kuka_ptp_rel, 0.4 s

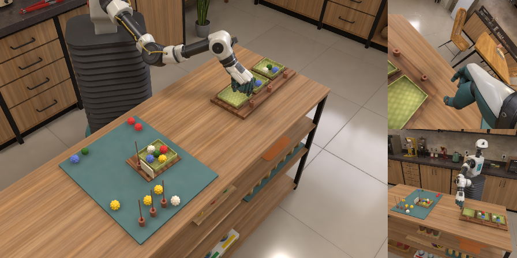R joints 48 55 67 31 -81 18, 511 -682 146, 0 0 -100, 76 -65 0, 28, tips 15 17 125, 15 76 125, 6 44 74, -10 40 66, -21 39 59. Torso joints 256. Base. Camera 94 -1788 1095, 14 69 -71, 98 -19 0

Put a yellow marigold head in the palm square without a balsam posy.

PTP_REL {A1 -0.04, A2 -0.01, A3 0.33, A4 -0.09, A5 -0.21, A6 0.16}
GRIP(27.9)
SET_base({forward -23.2, left -65.9, turn_left -9.95})
